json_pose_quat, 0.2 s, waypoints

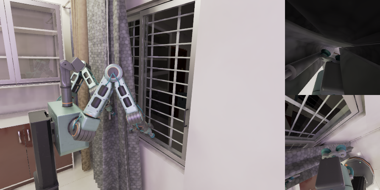R 482 -333 1205, 75 23 -62, -14 -86 -49, 40. L 425 101 1219, 53 13 -84, 3 -99 -14, 40. Camera -186 -1091 1697, 60 77 -23, 79 -61 2
{"right": {"position": [0.482, -0.333, 1.205], "rotation": [0.204, -0.885, 0.167, -0.383], "gripper": 0.040}, "left": {"position": [0.425, 0.101, 1.219], "rotation": [0.071, -0.959, 0.005, -0.275], "gripper": 0.040}}

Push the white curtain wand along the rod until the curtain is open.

{"right": {"position": [0.492, -0.349, 1.201], "rotation": [0.224, -0.853, 0.238, -0.407]}, "left": {"position": [0.426, 0.158, 1.218], "rotation": [0.089, -0.957, -0.057, -0.269]}}
